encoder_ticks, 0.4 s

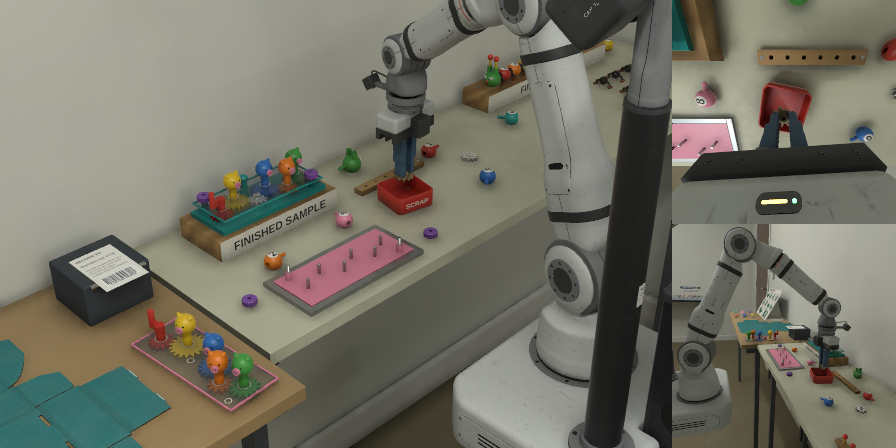R joints 11 17 109 2 53 -17, 529 -70 74, 1 0 -100, 9 -100 0, 13. Torso joints 341. Camera -601 1118 945, 64 -57 -52, -68 -73 -3
2176,2247,3289,2066,2653,1851,13,341

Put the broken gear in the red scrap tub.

2174,2263,3321,2068,2605,1851,9,341
